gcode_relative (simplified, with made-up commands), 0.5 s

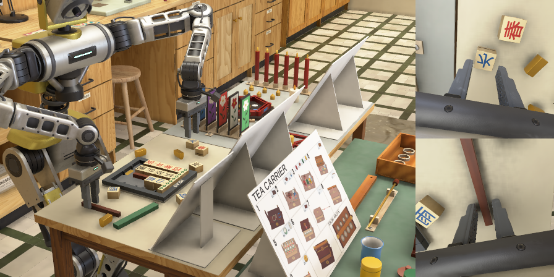R 370 -257 22, 0 0 -100, 10 -99 0, 23. L 356 227 57, 0 0 -100, 3 -100 0, 35. Base. Camera 1509 -1317 879, -53 75 -40, 82 58 0

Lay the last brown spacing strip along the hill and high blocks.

T1 G91 G1 X-0.1 Y-0.2 Z-4.1 A0.0 B0.0 C0.0 S7.1
